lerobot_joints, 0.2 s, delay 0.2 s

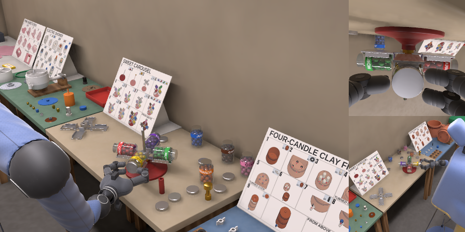R joints 55 77 -119 116 49 9 -32, 615 -348 81, 80 60 -6, -60 80 0, 44, tips 0 -34 159, 15 33 161, -15 32 160. Torso joints 750. Base. Camera -6 -1582 899, 50 76 -41, 82 -57 -5
{"j1.pos": 54.8, "j2.pos": 77.2, "j3.pos": -119.4, "j4.pos": 116.5, "j5.pos": 49.4, "j6.pos": 9.5, "j7.pos": -32.4, "grip.pos": 29, "thumb_x.pos": 0.0, "thumb_y.pos": -33.9, "thumb_z.pos": 159.2, "index_x.pos": 15.2, "index_y.pos": 32.6, "index_z.pos": 160.9, "middle_x.pos": -15.2, "middle_y.pos": 32.2, "middle_z.pos": 159.9, "t1.pos": 750.3, "forward.pos": 0.0, "left.pos": 0.0, "turn_left.pos": 0.0}

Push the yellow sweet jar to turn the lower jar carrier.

{"j1.pos": 54.7, "j2.pos": 76.9, "j3.pos": -119.2, "j4.pos": 116.6, "j5.pos": 49.3, "j6.pos": 9.0, "j7.pos": -32.6, "grip.pos": 33, "thumb_x.pos": 0.0, "thumb_y.pos": -36.7, "thumb_z.pos": 160.2, "index_x.pos": 15.2, "index_y.pos": 36.0, "index_z.pos": 161.9, "middle_x.pos": -15.2, "middle_y.pos": 35.7, "middle_z.pos": 161.7, "t1.pos": 750.3, "forward.pos": 0.0, "left.pos": 0.0, "turn_left.pos": 0.0}
